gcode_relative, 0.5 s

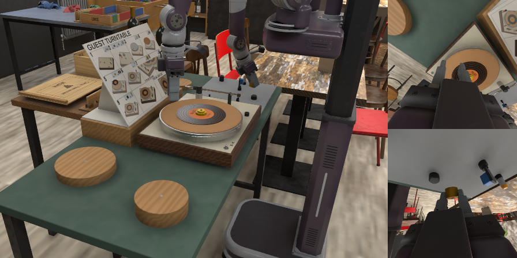R 224 -201 66, -34 -37 -86, 70 -71 3, 28. L 339 422 211, 1 0 -100, 56 -83 1, 32. Base. Camera -88 1332 608, 32 -83 -46, -93 -38 2

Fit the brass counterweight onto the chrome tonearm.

T1 G91 G1 X41.0 Y48.5 Z33.3 A13.8 B-13.1 C-9.2 S18.4
